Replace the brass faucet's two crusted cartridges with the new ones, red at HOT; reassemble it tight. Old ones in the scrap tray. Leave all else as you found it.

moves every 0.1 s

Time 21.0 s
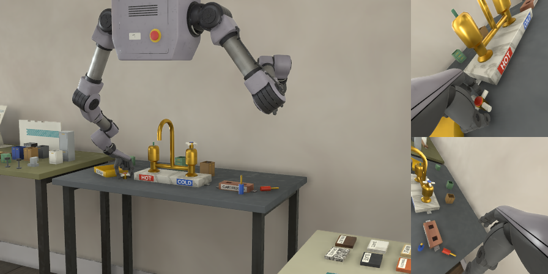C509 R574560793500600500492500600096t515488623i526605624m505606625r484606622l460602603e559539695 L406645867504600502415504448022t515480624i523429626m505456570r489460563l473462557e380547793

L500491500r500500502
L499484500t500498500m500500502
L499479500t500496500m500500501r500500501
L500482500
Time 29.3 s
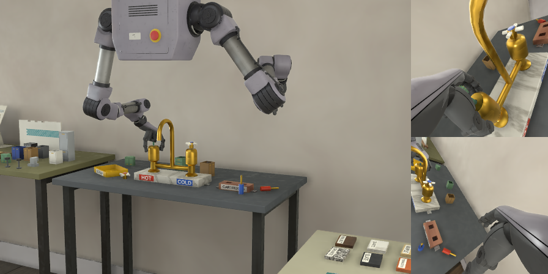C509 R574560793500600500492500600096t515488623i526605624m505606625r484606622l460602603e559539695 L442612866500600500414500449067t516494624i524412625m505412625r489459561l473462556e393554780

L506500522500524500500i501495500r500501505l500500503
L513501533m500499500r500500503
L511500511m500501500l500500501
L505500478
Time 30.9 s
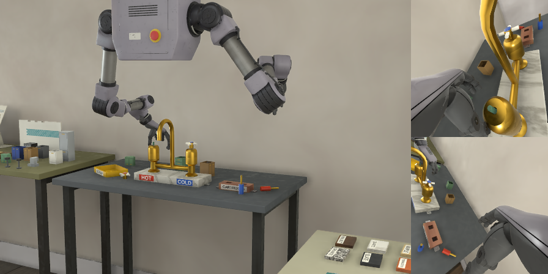C509 R574560794500600500492500600096t515488623i526605624m505606625r484606622l460602603e559539695 L447612874499600501405500469074t508496624i525407625m505407625r489460566l473462559e398553793

L506502466t506507500
L521501474t508502501
L532500488t507498501
L536500503t505494501
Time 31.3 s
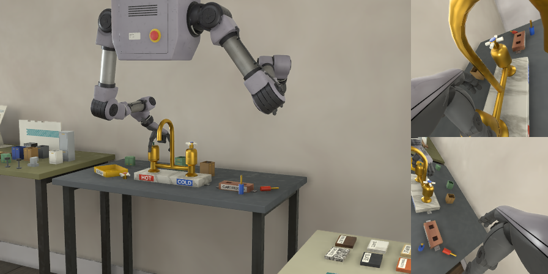C509 R574560793500600500492500600096t515488623i526605624m505606625r484606622l460602603e559539695 L453612863499600500405499469086t516507623i525407625m505407625r489460566l473462559e403555783

L529499522t502492501
L515499535t498491501
L492499536t495493501
L473500528t494498500
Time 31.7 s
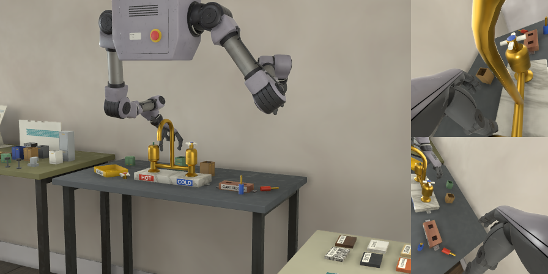C509 R575559793500600500493500600096t515488623i526605624m505606625r484606622l460602603e559539695 L460612875500600500405500468071t522493625i525407625m505407625r489460566l473462559e411554794

L463502509t492504499
L463503489t494509499
L474504473t497511499
L488503466t502510499
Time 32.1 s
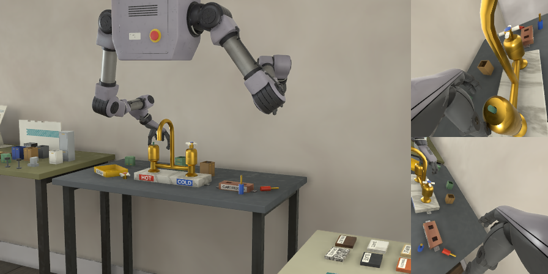C509 R574560794500600500492500600096t515488623i526605624m505606625r484606622l460602603e559539695 L447612874499600500405499469075t509497624i525407625m505407625r489460566l473462559e398553793

L506502467t505506500
L521501474t507501500
L532500489t506498501
L536500503t504495501
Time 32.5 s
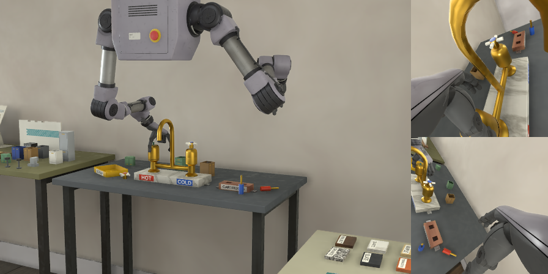C509 R574560793500600500492500600096t515488623i526605624m505606625r484606622l460602603e559539695 L453612863499600500405499469084t516506623i525407625m505407625r489460566l473462559e403555783

L529499521t501493501
L515499535t497492501
L493499536t495494500
L474499529t493499500
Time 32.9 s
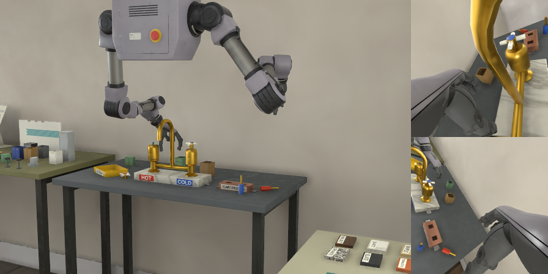C509 R575559793500600500493500600096t515488623i526605624m505606625r484606622l460602603e559539695 L460612875500600500405500468072t519493625i525407625m505407625r489460566l473462559e411554794

L464501509t495504499
L464501490t497508499
L475501474t500508499
L489502467t503507500
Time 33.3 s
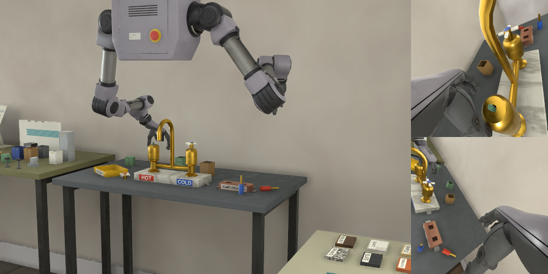C509 R574560794500600500492500600096t515488623i526605624m505606625r484606622l460602603e559539695 L447612873500600500405500469078t510499624i525407625m505407625r489460566l473462559e398553792

L507501469t504502500
L521500476t504499500
L531500489t503497501
L536500504t501496501
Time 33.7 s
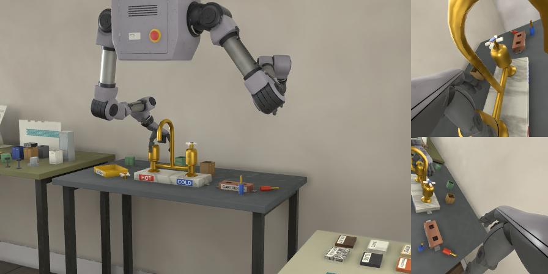C509 R574560793500600500492500600096t515488623i526605624m505606625r484606622l460602603e559539695 L453613863500600500405500468082t517504624i525407625m505407625r489460566l473462559e403555783

L527499522t499495501
L513499534t497494501
L491499535t495497500
L473500527
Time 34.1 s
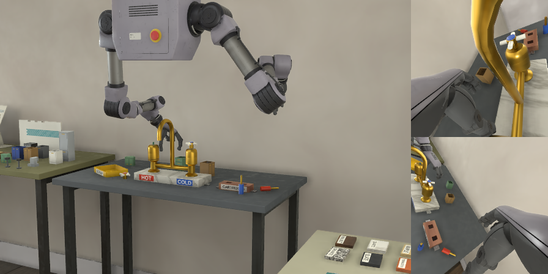C509 R574559793500600500492500600096t515488623i526605624m505606625r484606622l460602603e559539695 L460612875500600500405500468073t517494625i525407625m505407625r489460566l473462559e411554794

L465501508t496504499
L465501491t499507499
L474500481500501500500t501507499
L483499478500502500500t504505499
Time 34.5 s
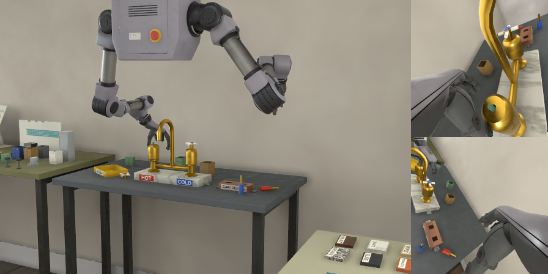C509 R574560793500600500492500600096t515488623i526605624m505606625r484606622l460602603e559539695 L446612874500600500405500469077t511499624i525407625m505407625r489460566l473462559e398553793

L488497479500503500500t504503500
L489497481500503500500t503501500
L493499488500502500500t501499500
Lt500498500
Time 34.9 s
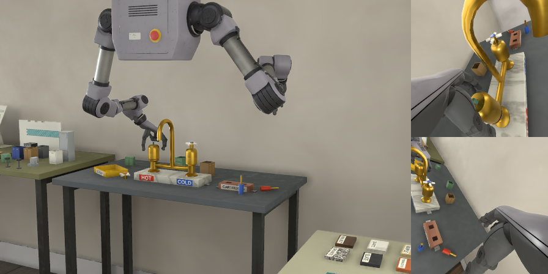C509 R574560793500600500492500600096t515488623i526605624m505606625r484606622l460602603e559539695 L442611867500600501404500473080t515501624i525407625m505407625r489460566l473462559e391552787

hold
L500500500
Lt500496500i500502500m500502500
Lt500492500i499506500m500505500
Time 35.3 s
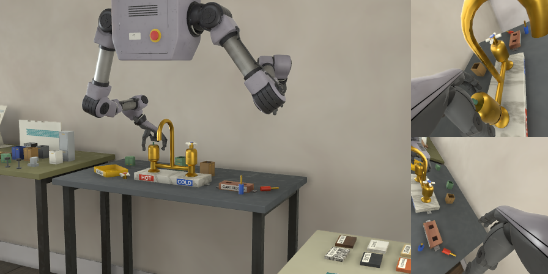C509 R574560793500600500492500600096t515488623i526605624m505606625r484606622l460602603e559539695 L442611866500600500404500473077t515499624i525408625m505407625r489460566l473462559e391552787

Lm500505500
Lt500493500i499506500m500505500
Lt500494500i499506500m500505500
Lt500494500m500505500
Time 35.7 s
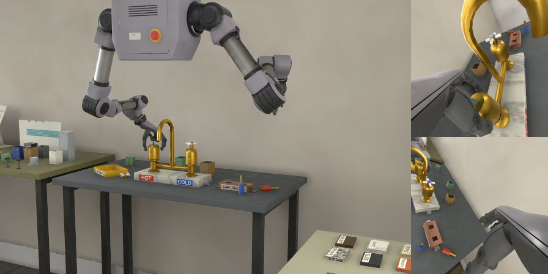C509 R574560793500600500492500600096t515488623i526605624m505606625r484606622l460602603e559539695 L442611866500600500404500473063t515491624i524414625m505413625r489460566l473462559e391552787

Li499505500m500505500
Lt500496500i500505500m500505500
Lt500496500i500505500m500505500
Lt500501500i500505500m500505500
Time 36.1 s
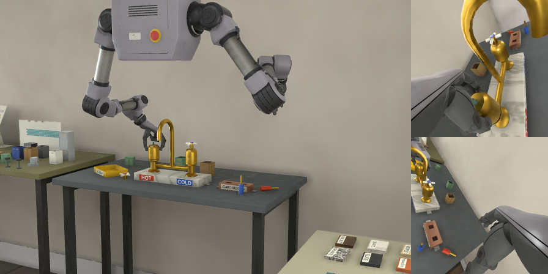C509 R574560793500600500492500600096t515488623i526605624m505606625r484606622l460602603e559539695 L442611866500600500404500473052t515486624i523421625m505419625r489460566l473462559e391552787

Lt500500501i500501500m500500501
Lt501489499i500504499m500504499r500500499l500500499
Lt501476497i499509499m500508498r500500497l500500497
Lt502469493i499513498m500513496
L500498500t502472493i499514498r500500497
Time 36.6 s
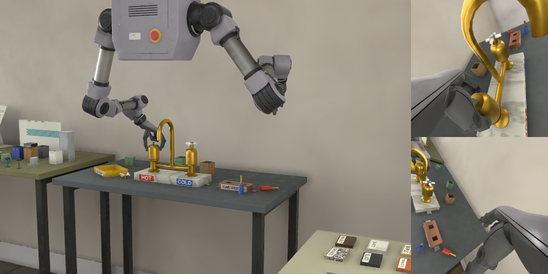C509 R574560793500600500492500600096t515488623i526605624m505606625r484606622l460602603e559539695 L442611866500600500404500473048t515484624i523422625m505421625r489460564l473462557e391552787

L500493500t502471493i499516497m500515496r500500497l500500498
L500485501l500500498
L500477501r500500497l500500498
L500472501l500499498
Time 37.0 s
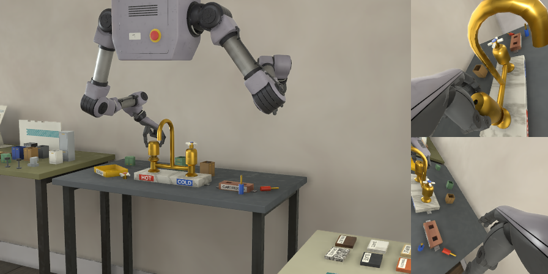C509 R574560793500600500492500600096t515488623i526605624m505606625r484606622l460602603e559539695 L442605866500600501404500473047t515484624i523423625m505421625r489460560l473462554e389552787

L500471500r500499497l500499498
L500471500
L500471500r500499498l500499498
L498473498
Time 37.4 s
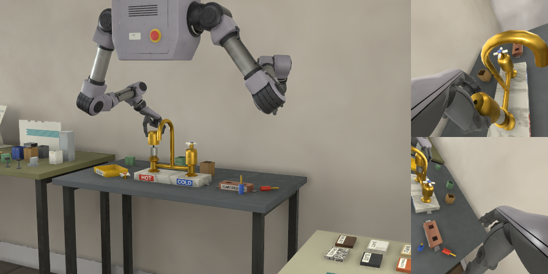C509 R574560793500600500492500600096t515488623i526605624m505606625r484606622l460602603e559539695 L442593866500600500404500473047t514484624i523423625m505421625r488459557l473461552e384550789

L486490491
L474511483r500499499l500499499
L468526478
L467533477
